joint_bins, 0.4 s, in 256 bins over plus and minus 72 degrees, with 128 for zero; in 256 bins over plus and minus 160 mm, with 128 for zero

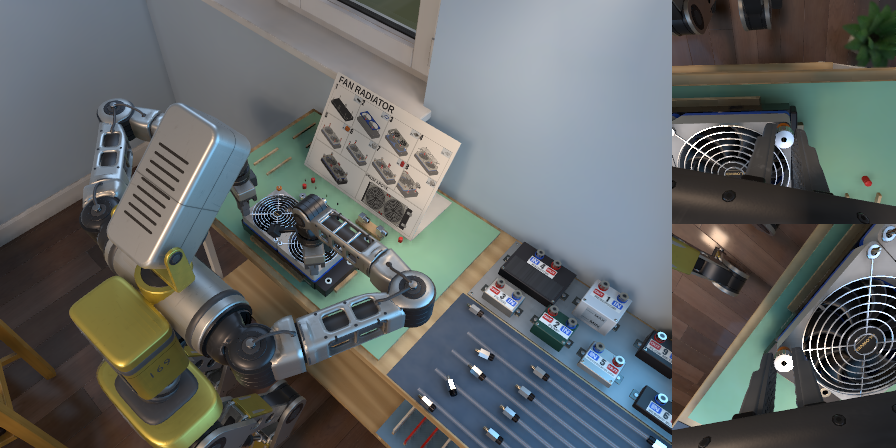R joints 93 31 -92 119 91 -88 128, 348 -73 883, 0 0 -100, 66 76 0, 18. L joints 98 54 -99 124 -88 86 -128, 360 192 882, 0 1 -100, 29 96 1, 18. Torso joints 335. Base. Camera -138 -571 1938, 46 41 -79, 66 -75 0

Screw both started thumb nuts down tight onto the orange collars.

128 128 127 128 128 129 153 76 126 128 129 128 127 129 103 76 129 128 128 128
